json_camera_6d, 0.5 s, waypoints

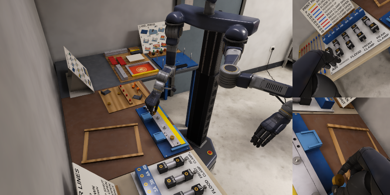R 47 96 1375, 1 80 61, -60 49 -63, 10, tips 15 29 124, 15 62 125, 7 45 63, -10 43 56, -22 42 51. L 537 182 982, 1 80 60, 91 -26 33, 96, tips 15 12 123, 21 -106 124, 4 -106 125, -13 -107 122, -28 -104 102. Base. Camera 1014, -1 -80 -60
{"right": {"position": [0.047, 0.096, 1.375], "rotation": [0.800, 0.360, -0.480, -0.600, 0.487, -0.635], "gripper": 0.010, "thumb": [0.015, 0.029, 0.124], "index": [0.015, 0.062, 0.125], "middle": [0.007, 0.045, 0.063], "ring": [-0.010, 0.043, 0.056], "little": [-0.022, 0.042, 0.051]}, "left": {"position": [0.537, 0.182, 0.982], "rotation": [-0.415, -0.546, 0.727, 0.910, -0.258, 0.325], "gripper": 0.096, "thumb": [0.015, 0.012, 0.123], "index": [0.021, -0.106, 0.124], "middle": [0.004, -0.106, 0.125], "ring": [-0.013, -0.107, 0.122], "little": [-0.028, -0.104, 0.102]}, "base": [0.000, 0.000, 0.000]}

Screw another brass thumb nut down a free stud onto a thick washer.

{"right": {"position": [0.113, 0.158, 1.333], "rotation": [0.800, 0.355, -0.484, -0.600, 0.485, -0.637], "gripper": 0.000, "thumb": [0.016, 0.040, 0.121], "index": [0.017, 0.052, 0.122], "middle": [0.007, 0.045, 0.063], "ring": [-0.010, 0.043, 0.056], "little": [-0.021, 0.042, 0.051]}, "left": {"position": [0.537, 0.182, 0.982], "rotation": [-0.415, -0.546, 0.728, 0.910, -0.257, 0.326], "gripper": 0.096, "thumb": [0.015, 0.012, 0.123], "index": [0.021, -0.106, 0.124], "middle": [0.004, -0.106, 0.125], "ring": [-0.013, -0.107, 0.122], "little": [-0.028, -0.104, 0.102]}, "base": [0.000, 0.000, 0.000]}
